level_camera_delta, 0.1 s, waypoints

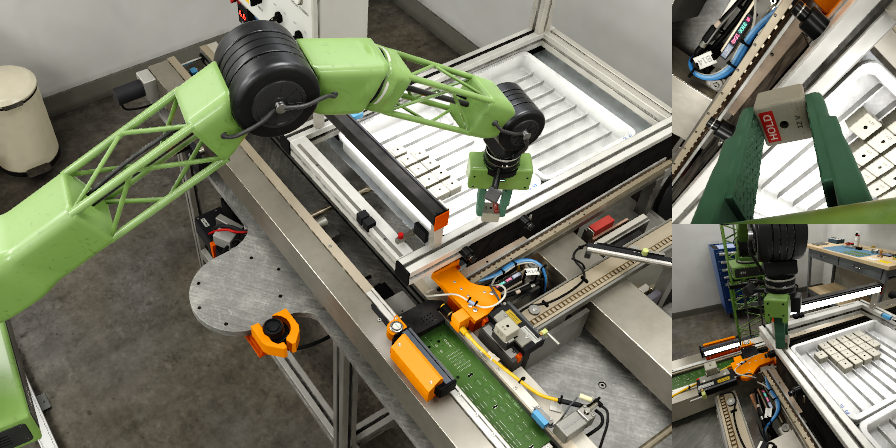R 297 1105 1019, 0 100 0, -100 0 4, 32. Base. Camera 1380, 0 74 67, 100 0 0

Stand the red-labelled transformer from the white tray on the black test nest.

R482499455500526500490 B500500500
